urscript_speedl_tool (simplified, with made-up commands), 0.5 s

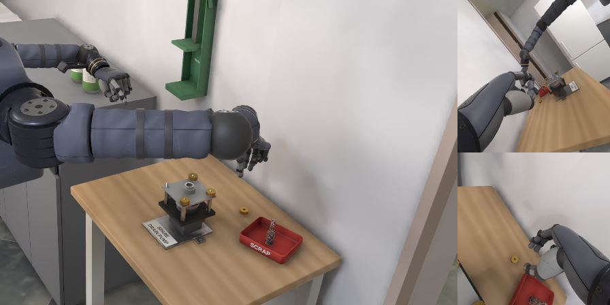R 141 800 1310, 0 100 -1, 44 1 90, 31, tips 15 24 124, 24 70 125, 7 70 125, -10 40 66, -21 39 60. L -231 757 1515, 43 77 -47, -52 64 57, 0, tips 32 -78 95, 29 -109 121, 6 -40 64, -10 -38 59, -22 -37 55. Camera 958, 6 50 86, 99 -12 0

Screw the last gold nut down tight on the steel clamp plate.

right: speedl(in_tool([-0.018, 0.039, 0.135, 0.00, -0.01, -0.99]), a=5)
right: rq_move(171)
right: set_thumb([0.000, 0.000, 0.000])
right: set_index([0.000, 0.000, 0.000])
right: set_middle([0.000, 0.000, 0.000])
right: set_ring([0.000, 0.000, 0.000])
right: set_little([0.000, 0.000, 0.000])
left: speedl(in_tool([0.000, 0.000, 0.000, 0.00, 0.00, 0.00]), a=5)
left: rq_move(255)
left: set_thumb([0.000, 0.000, 0.000])
left: set_index([0.000, 0.000, 0.000])
left: set_middle([0.000, 0.000, 0.000])
left: set_ring([0.000, 0.000, 0.000])
left: set_little([0.000, 0.000, 0.000])
